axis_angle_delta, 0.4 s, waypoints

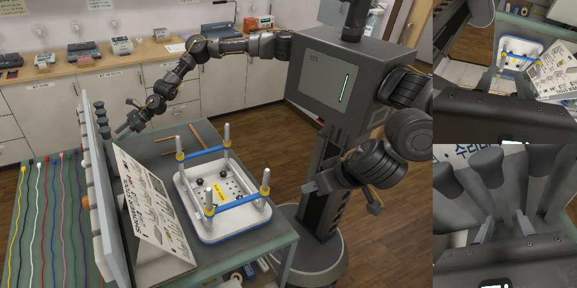R 758 -510 170, 85 -13 -50, -15 -99 0, 48. L 460 270 359, -9 -57 -82, 99 -16 0, 45. Base. Camera 937 553 876, -43 -67 -61, -84 54 -1

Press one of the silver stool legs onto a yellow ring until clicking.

right position: 5.6 -0.4 0.1
left position: 0.0 0.0 0.0
base: 0.0 0.0 0.0
